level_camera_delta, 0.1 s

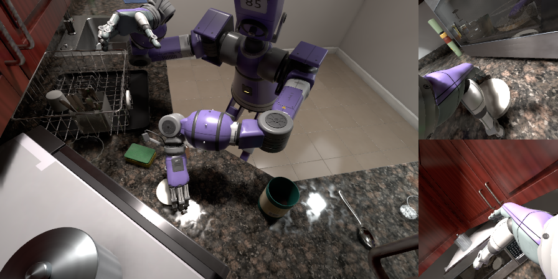R -167 257 500, 28 18 -94, -92 -23 -32, 96, tips 15 -12 123, 21 106 124, 4 106 125, -13 107 122. L -75 652 304, -10 99 -8, -31 4 95, 96, tips 15 23 117, 21 -117 118, 4 -118 119, -12 -118 114. Camera 667, 6 78 63, 100 -7 0

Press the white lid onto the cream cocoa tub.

R500500500 L500505500t500500500i500500500m500500500r500500500
